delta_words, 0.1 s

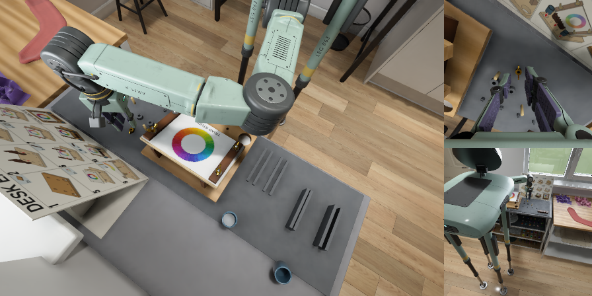R -257 533 295, 0 100 0, -100 0 2, 26. Base. Camera 1375, 4 92 38, 100 -5 0

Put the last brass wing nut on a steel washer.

R down 9 tipaway 0
